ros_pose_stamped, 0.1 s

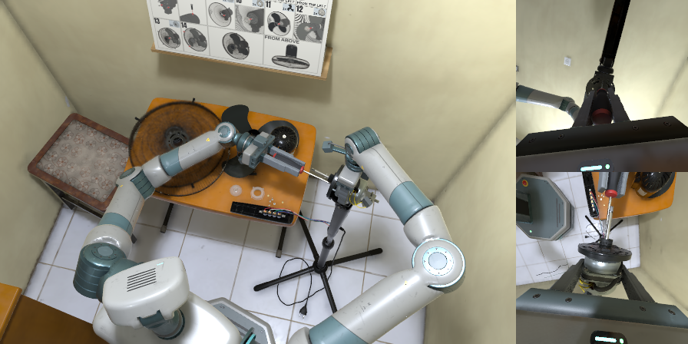R 640 -182 984, 0 -2 -100, 100 -2 0, 81. L 638 -15 953, 0 -100 3, 93 -1 -38, 30. Base. Camera 37 -262 2259, 36 24 -90, 50 -87 -3
right_pose: {position: {x: 0.6397, y: -0.1815, z: 0.9839}, orientation: {x: 0.713, y: 0.701, z: -0.007, w: 0.007}}
right_gripper: {position: 0.0815}
left_pose: {position: {x: 0.6384, y: -0.0147, z: 0.9527}, orientation: {x: 0.388, y: 0.579, z: -0.594, w: 0.402}}
left_gripper: {position: 0.0299}
base: {forward: 0.0000, left: 0.0000, turn_left: 0.000}

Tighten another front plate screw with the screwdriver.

right_pose: {position: {x: 0.6399, y: -0.1811, z: 0.9838}, orientation: {x: 0.713, y: 0.701, z: -0.006, w: 0.007}}
right_gripper: {position: 0.0715}
left_pose: {position: {x: 0.6375, y: -0.0144, z: 0.9527}, orientation: {x: 0.189, y: 0.671, z: -0.689, w: 0.199}}
left_gripper: {position: 0.0201}
